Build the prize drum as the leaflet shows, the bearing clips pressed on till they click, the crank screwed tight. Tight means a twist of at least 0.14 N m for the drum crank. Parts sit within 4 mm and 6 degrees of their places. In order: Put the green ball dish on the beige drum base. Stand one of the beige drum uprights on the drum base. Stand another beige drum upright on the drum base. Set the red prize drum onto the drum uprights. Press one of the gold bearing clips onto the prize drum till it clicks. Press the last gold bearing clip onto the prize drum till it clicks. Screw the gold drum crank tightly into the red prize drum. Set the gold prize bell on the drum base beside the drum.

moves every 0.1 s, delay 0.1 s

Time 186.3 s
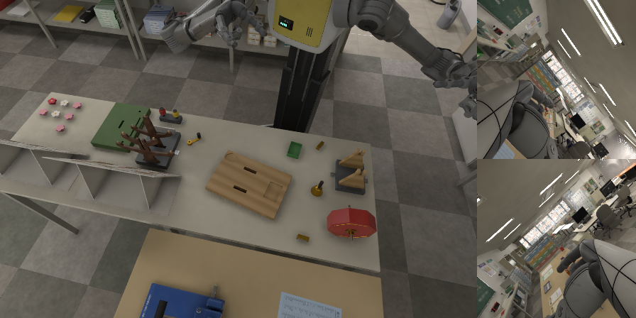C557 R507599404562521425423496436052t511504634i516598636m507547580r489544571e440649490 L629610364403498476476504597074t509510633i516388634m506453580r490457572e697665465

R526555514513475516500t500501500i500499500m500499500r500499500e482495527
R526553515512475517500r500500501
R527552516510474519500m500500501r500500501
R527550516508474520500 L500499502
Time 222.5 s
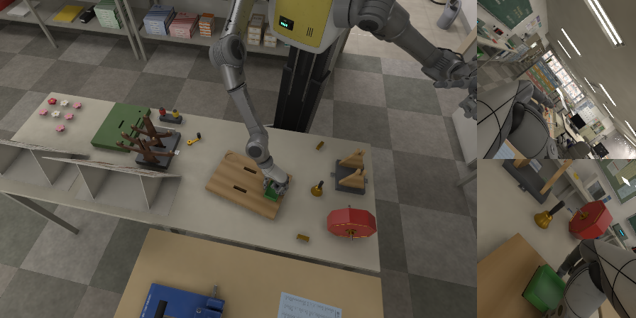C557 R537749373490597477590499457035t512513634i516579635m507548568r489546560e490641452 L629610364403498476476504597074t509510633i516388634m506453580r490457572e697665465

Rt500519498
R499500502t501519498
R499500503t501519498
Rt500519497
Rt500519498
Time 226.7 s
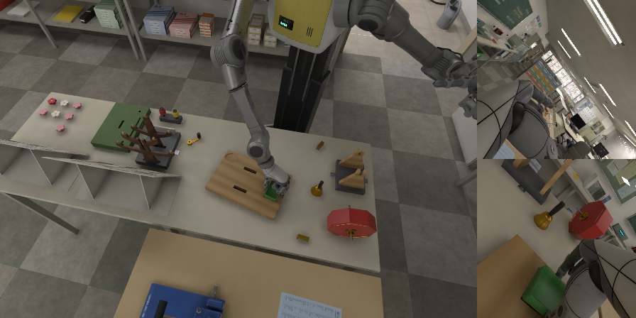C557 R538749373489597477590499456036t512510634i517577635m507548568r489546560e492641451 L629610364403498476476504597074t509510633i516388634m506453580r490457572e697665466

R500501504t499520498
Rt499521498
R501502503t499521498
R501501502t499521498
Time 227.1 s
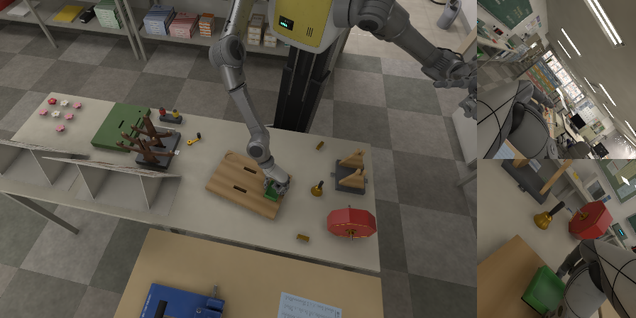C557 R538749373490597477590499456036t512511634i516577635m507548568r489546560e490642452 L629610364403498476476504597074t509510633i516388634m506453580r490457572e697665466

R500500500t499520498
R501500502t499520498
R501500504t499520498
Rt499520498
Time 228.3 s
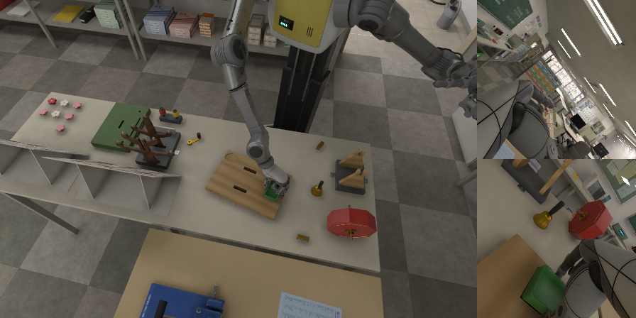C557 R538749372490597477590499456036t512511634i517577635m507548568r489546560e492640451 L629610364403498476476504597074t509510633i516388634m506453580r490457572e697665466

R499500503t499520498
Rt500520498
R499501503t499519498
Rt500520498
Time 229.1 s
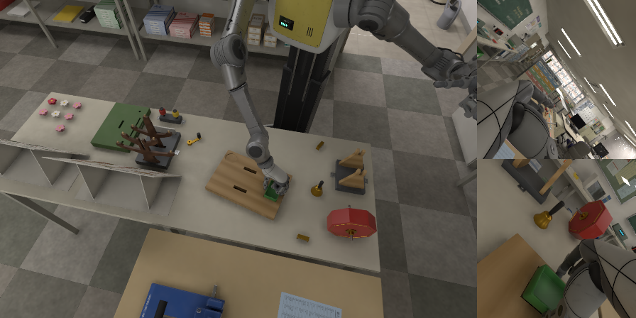C557 R538749373490597477590499456035t512512634i517579636m507548568r489546560e491640451 L629610364403498476476504597074t509510633i516388634m506453580r490457572e697665466

R497498502t500518498
R498499504t500518498
Rt500519498i502482496
R499500503t500519498
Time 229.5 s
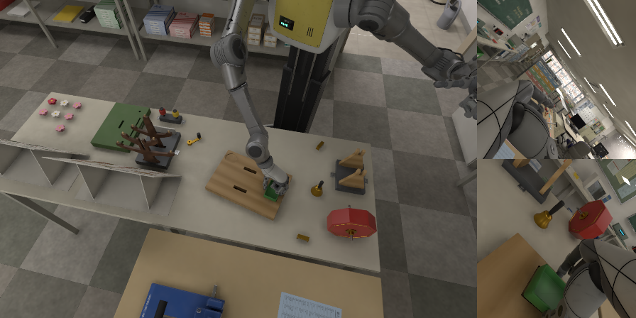C557 R537749373489597477590499456035t512513634i516579635m507548568r489546560e491640451 L629610364403498476476504597074t509510633i516388634m506453580r490457572e697665465

R499501503t499518498
R500501502t499518498
R500502502t499518498
Rt499518498
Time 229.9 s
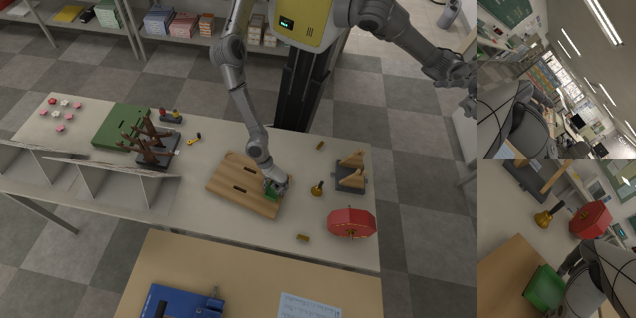C557 R537749373489597477590499457035t512513634i516579635m507548568r489546560e491641452 L629610364403498476476504597074t509510633i516388634m506453580r490457572e697665466

Rt499518498
R499502503t499518498
Rt499518498
Rt499518498
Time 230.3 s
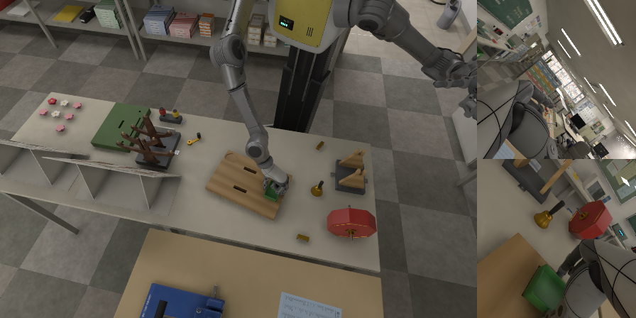C557 R537749373490597476590499457035t512512634i516579635m507548568r489546560e491641452 L629610364403498476476504597074t509510633i516388634m506453580r490457572e697665465

R499501503t499518498
R500501503500501500500t499518498
R500501504500501499500t499519498
R499501508t499518498
R499500507t499518498
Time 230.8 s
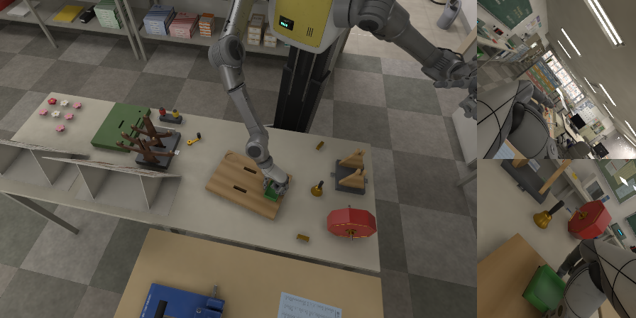C557 R537749373491597476590498456035t512512634i516579635m507548568r489546560e489642453 L629610364403498476476504597074t509510633i516388634m506453580r490457572e697665466

R501499505t499518498
R502499503t499518498
R501500502t499518498
R501501503t499518497
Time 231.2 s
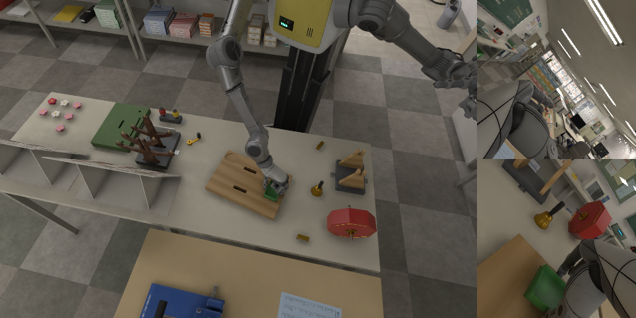C557 R537749373490597476590498456035t512513634i516580635m507548568r489546560e487643453 L629610364403498476476504597074t509510633i516388634m506453580r490457572e697665466

Rt499518498
R501502503t499518498
Rt499518498
R501500505t499518498
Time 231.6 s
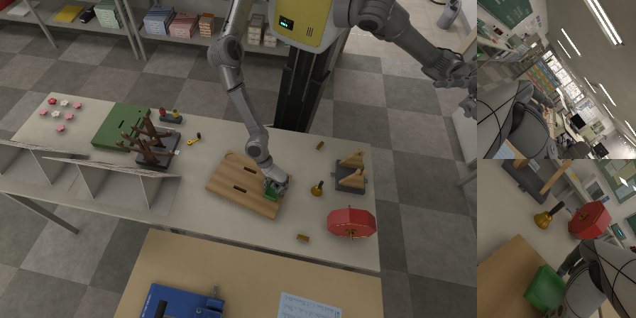C557 R538749373491597476590498456035t512512634i516579635m507548568r489546560e488642453 L629610364403498476476504597074t509510633i516388634m506453580r490457572e697665466

R502500505t499518498
Rt499519498
Rt499518498i503483497
Rt499519498
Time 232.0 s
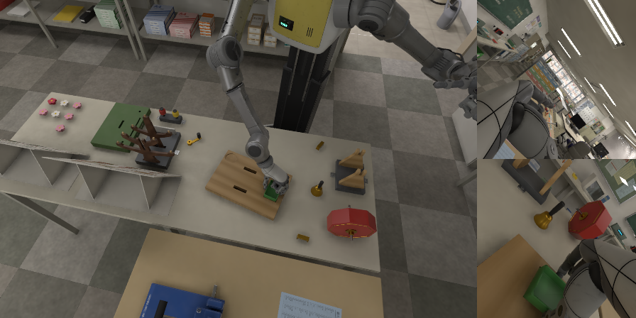C557 R538749373490597476590498456035t512512634i516579635m507548568r489546560e487643453 L629610364403498476476504597074t509510633i516388634m506453580r490457572e697665466

Rt499519498
Rt498519497
Rt498519497
Rt498519497
Rt498519498
Rt498519498
R501497502t498519498
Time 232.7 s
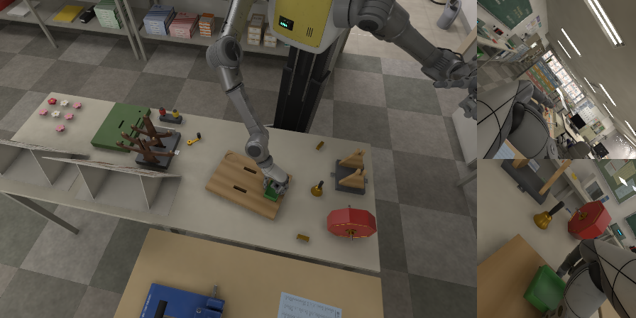C557 R538749373491597476590498456035t512512634i516579635m507548568r489546560e487643453 L629610364403498476476504597074t509510633i516388634m506453580r490457572e697665466

R501493502500500501500t498519498
R502491503t499519497
Rt498519498
R500497503500499500500t499519498
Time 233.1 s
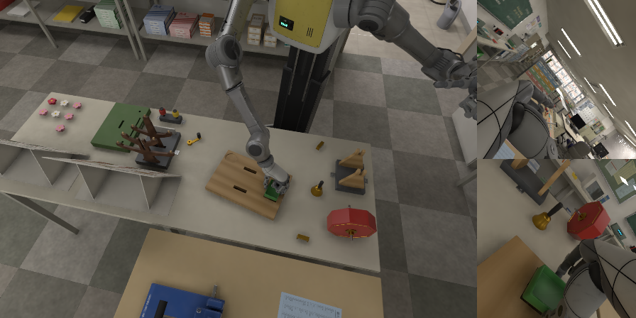C557 R538747373490597476590499456035t512512634i517579636m507548568r489546560e486642453 L629610364403498476476504597074t509510633i516388634m506453580r490457572e697665466

R500499502t499519498
Rt499519498
Rt499519498
Rt499519498
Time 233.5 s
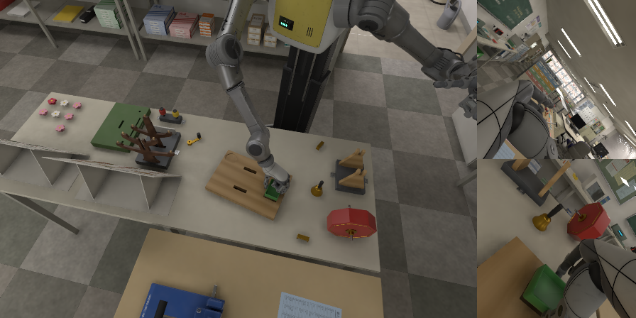C557 R538747373490597476590499456035t512513634i517579636m507548568r489546560e487641453 L629610364403498476476504597074t509510633i516388634m506453580r490457572e697665466

Rt499519498
Rt499519498
Rt499519498
Rt499519498
Rt499519498
Rt499519498
Rt500519498
Rt500519498
Rt500519498
Rt500519498
Rt500519498
Rt500519498
Rt500519498
Rt500519498
Rt500519498
Rt500519498
Rt500519498
Rt501519498
Rt501519498
Rt501519498
Rt501519498
Rt501519498
Rt501519498
Rt501519498
Rt501519498
Rt501519498
R499501502t501519498
R498503501501501499500t501519498
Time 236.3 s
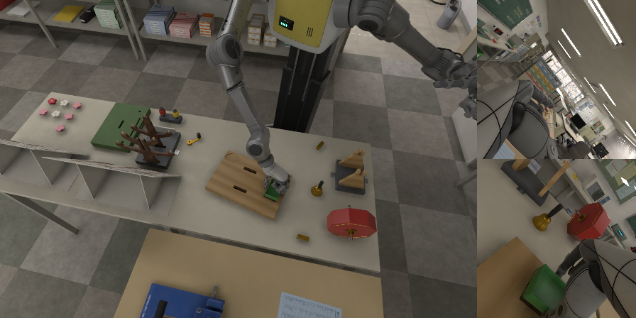C557 R538747373490597476590499456035t512513634i517579636m507548568r489546560e487641453 L629610364403498476476504597074t509510633i516388634m506453580r490457572e697665466

R498502500t502519498
R498500501t502518498i501483496
R500502503t502519498
R500504503t502519498e504507501
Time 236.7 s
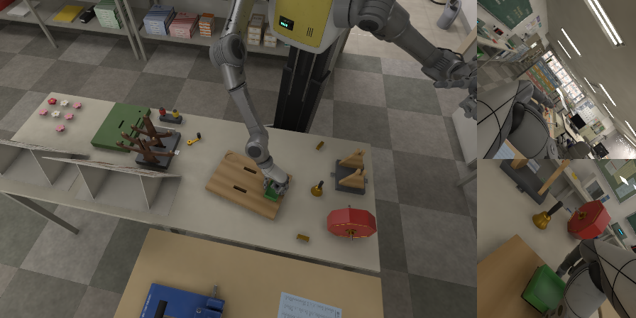C557 R537749373491597477590498456035t512513634i517579636m507548568r489546560e490640451 L629610364403498476476504597074t509510633i516388634m506453580r490457572e697665466

R500503503t502519498
Rt502519498
Rt502518498
Rt502518498
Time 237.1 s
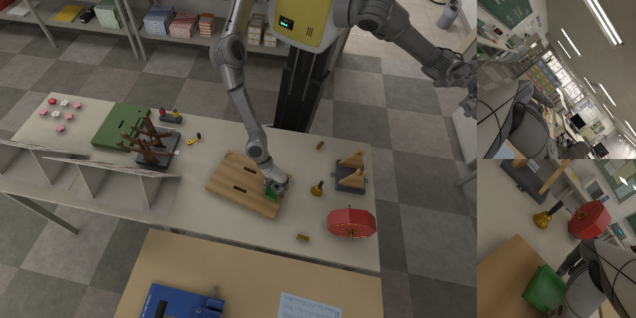C557 R538749373491597477590498456035t512512634i516579635m507548568r489546560e490641452 L629610364403498476476504597074t509510633i516388634m506453580r490457572e697665466

Rt502519498
Rt502519498
Rt502519498
Rt502518498
Rt502518498
Rt502519498
Rt502519498
Rt502519498
Rt502518498
Rt502518498
Rt502519498
Rt502519498
Rt502519498
Rt502518498
Rt502518498
Rt502519498
Rt502519498
Rt502519498
Rt502518498
Rt502518498
Rt502519498
Rt502519498
Rt502519498
Rt502518498
Rt502518498
Rt502519498
Rt502519498
Rt501516498i501486497
R500500502t501507500i501494499
R500498502t500499500i500501500
R500497502
Ri500501500
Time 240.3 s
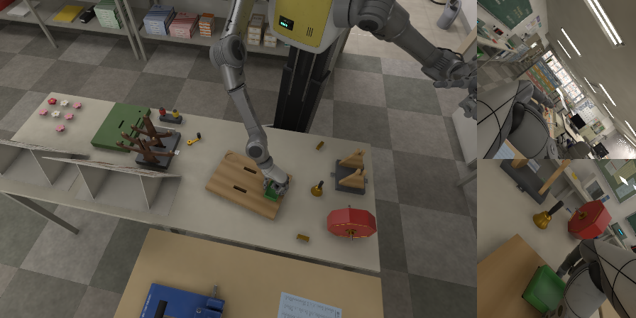C557 R538749373491597477590498456037t512511634i516579635m507548568r489546560e490641452 L629610364403498476476504597074t509510633i516388634m506453580r490457572e697665466

Rt500499500
Rt500498500i500502500
Rt499494500i500507500m500499502r500499502
Rt499493500i500513500m500499506r500499506
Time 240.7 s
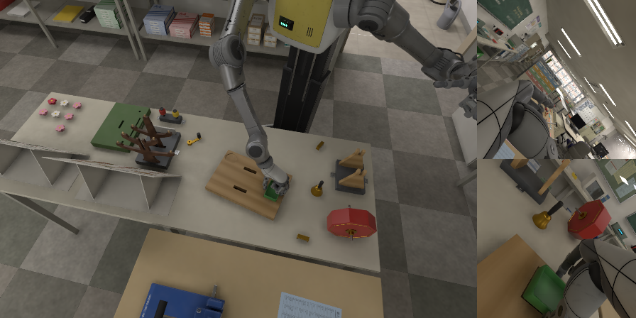C557 R538749373491597477590498456039t512510634i516581635m507548568r489546560e490641452 L629610364403498476476504597074t509510633i516388634m506453580r490457572e697665466

Rt499493500i500514500m500498508r500498508
Rt500497500i500509500m500499508r500498507
Rm500500506r500499505
Rt500502500m500501504r500500503
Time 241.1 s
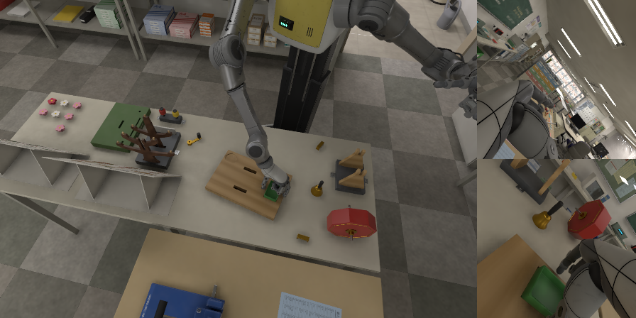C557 R538749373491597477590498456053t511502634i516596635m507546576r489544568e490641452 L629610364403498476476504597074t509510633i516388634m506453580r490457572e697665466

Rt500503500r500500502
hold
Rm500500501
hold
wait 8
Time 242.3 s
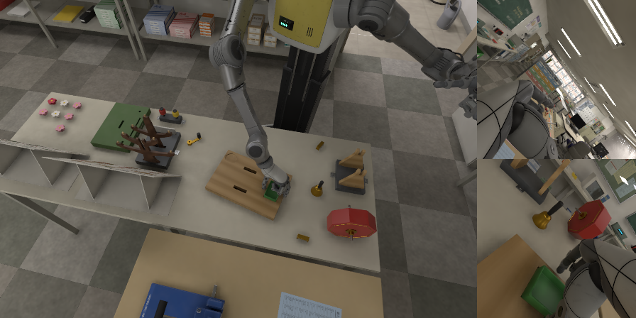C557 R538749373491597477590498456051t511505634i516596635m507547580r489543571e490641452 L629610364403498476476504597074t509510633i516388634m506453580r490457572e697665466

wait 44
L498498502500501501500
L496495503502502505500
L492492504505504509500
L488488506508507513500e500497492
L486484507511510518500e500497490
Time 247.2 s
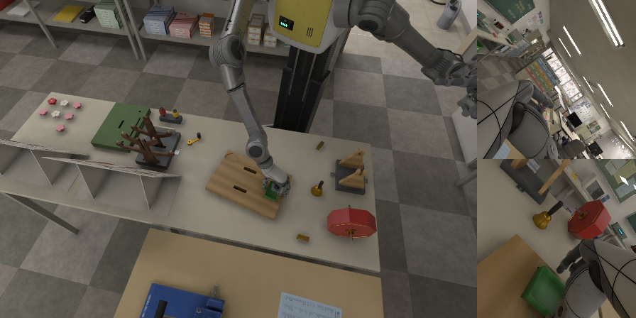C557 R538749373491597477590498456051t511505634i516596635m507547580r489543571e490641452 L628608365403492479479499598074t509510633i516388634m506453580r490457572e697665464

L484482507514512522500e499497487
L482480507518514525500e499497485
L482478506523517528500e499497483
L482477504527519531500e498496481
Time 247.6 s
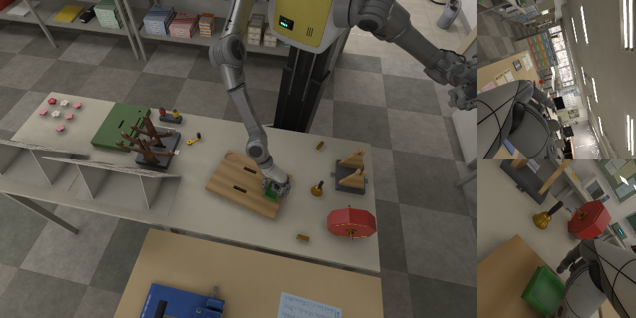C557 R538749373491597477590498456051t511505634i516596635m507547580r489543571e490641452 L621600367406466491500474597074t509510633i516388634m506453580r490457572e697663460

L483478502531521533500e498495481
L483479499536523534500
R500499503 L483482495541526534500
L481486491546528534500
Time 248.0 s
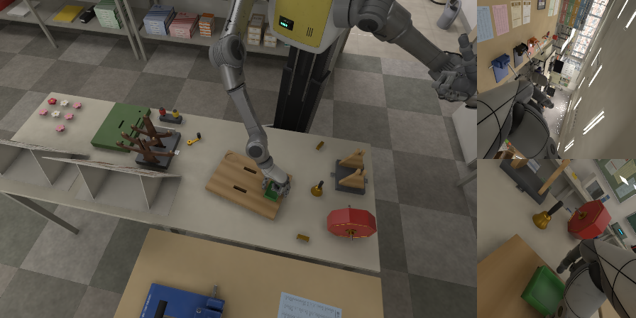C557 R538749373491597477590498456051t511505634i516596635m507547580r489543571e490641452 L615590368430429491547445569074t509510633i516388634m506453580r490457572e697660453

L479492487551529533500
L477499485556530532500
L473506484560532530500
L469513484563533528500
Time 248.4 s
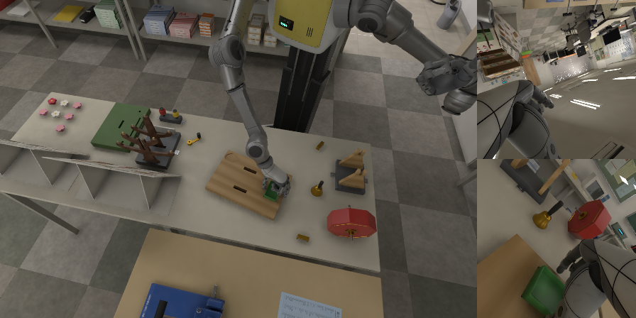C557 R538749373490597477590498456051t511505634i516596635m507547580r489543571e490641452 L607586360457421455589455495074t509510633i516388634m506453580r490457572e695656443

L466519484567533527500
L464525485570531526500
L464529486573528524500
L467534485574523522500
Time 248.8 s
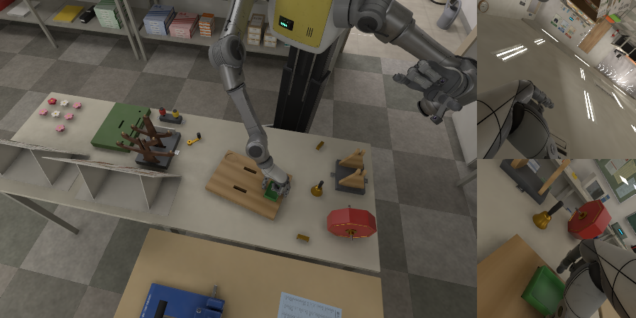C557 R538749373490597477590498456051t511505634i516596635m507547580r489543571e490641452 L592596351448470420575529441074t509510633i516388634m506453580r490457572e693651433

L472538481573515519500
L479542479569507513500
L485544482560500506500e488506485
L490543490549497499500e485516487
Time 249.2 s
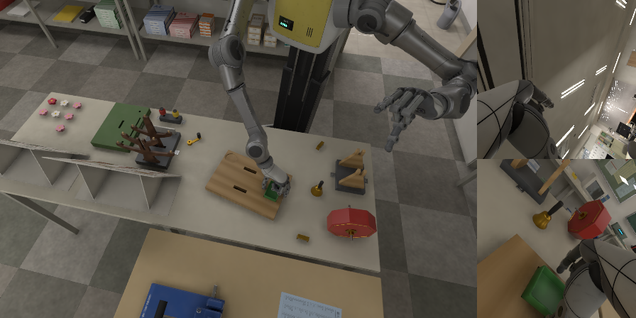C557 R538749373491597477590498456051t511505634i516596635m507547580r489543571e490641452 L579616343428535440547588495074t509510633i516388634m506453580r490457572e690647425

L492540501540499494500e484519488
L493537509535501491500e484517488
L493534517531503490500e483514488
L492530524528506489500e484512488
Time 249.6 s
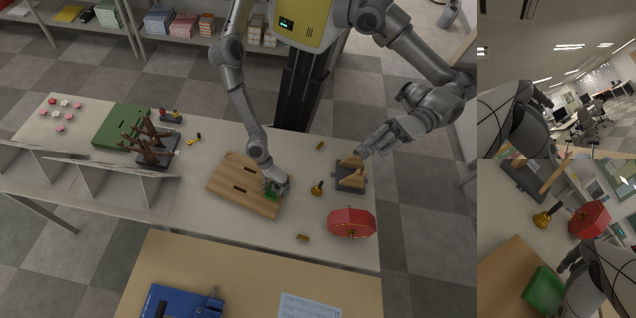C557 R538749373491597477590498456051t511505634i516596635m507547580r489543571e490641452 L574635342432568474552570548074t509510633i516388634m506453580r490457572e683655420

L493525530526508489500e483510487
L494521534524510489500e485508488
L496517535521511489500e485506488
L498513535517512489500e485506488
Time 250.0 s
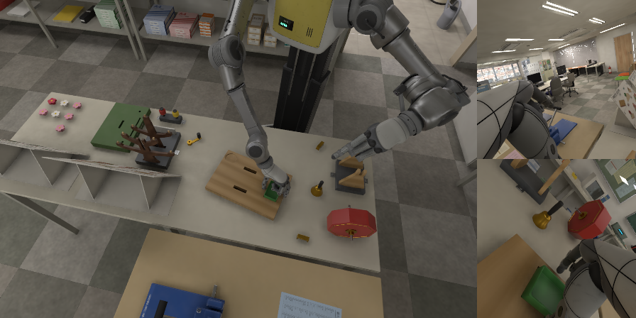C557 R538749373491597477590498456051t511505634i516596635m507547580r489543571e490641452 L572648356443581511567539564074t509510633i516388634m506453580r490457572e677660416

L500509533515512490500e486505489
L502506530512511491500e487504490
L503504526510510492500e488503491
L503503522508509493500e489503491
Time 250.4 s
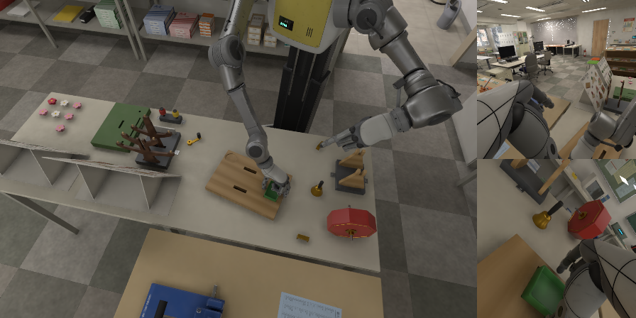C557 R538749373491597477590498456051t511505634i516596635m507547580r489543571e490641452 L573653371459583538581514557074t509510633i516388634m506453580r490457572e671663413

L503502517506507494500e491502493
L503500513504506495500e493501494
L502499508502504497500e496500496
L501499505501502499500
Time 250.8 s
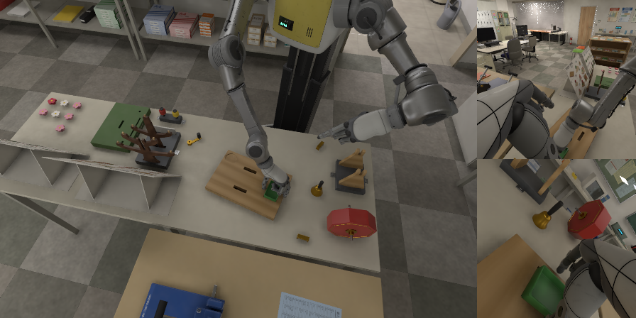C557 R538749373491597477590498456051t511505634i516596635m507547580r489543571e490641452 L574655378471582550587501549074t509510633i516388634m506453580r490457572e668664411

hold
hold
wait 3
L500498503
hold
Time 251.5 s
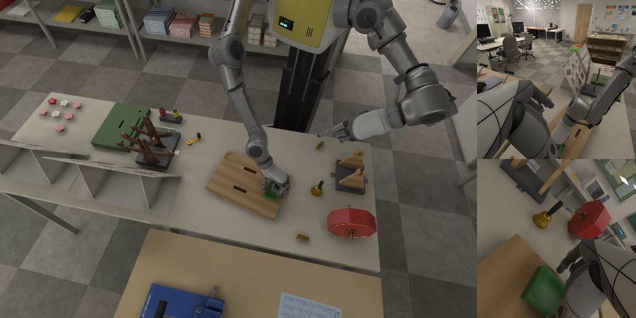C557 R538749373491597477590498456051t511505634i516596635m507547580r489543571e490641452 L575655379473582551588500547074t509510633i516388634m506453580r490457572e668664410

L499498502
hold
hold
L500499502
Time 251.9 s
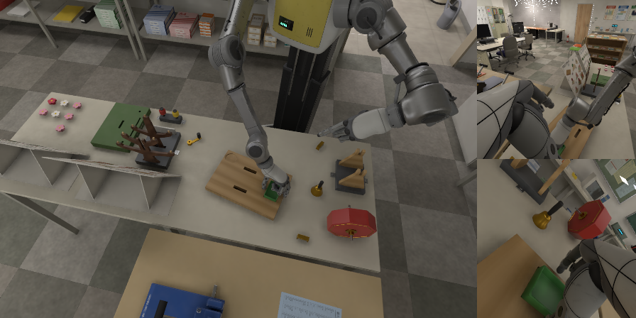C557 R538749373491597477590498456051t511505634i516596635m507547580r489543571e490641452 L575654380473582551588500547074t509510633i516388634m506453580r490457572e668664410

hold
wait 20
R500499503 L509506502500498500500t501496501i500506501
L520515502500495500500t501492501i500510501
L532525502499491500500t502490501i500512501
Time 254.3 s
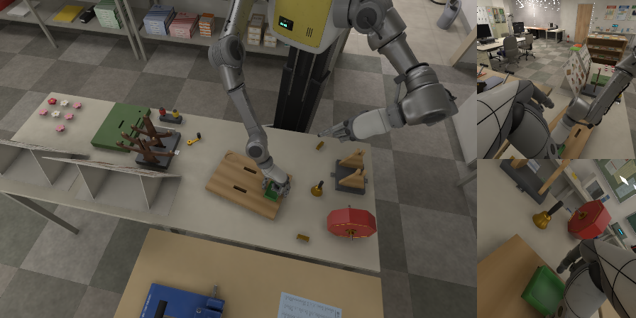C557 R538749373491597477590498456051t511505634i516596635m507547580r489543571e490641452 L576656379472582551588500548072t509509633i516389635m506453580r490457572e669665412

Re502503500 L539531502499488499500t502489500i500511500
R500497503 L545535501499485499500t502491500i500510500
L547538501499482498500t502491500i500511500e517523556
R499497503 L549540502499480498500t502491500i500511500e512523560
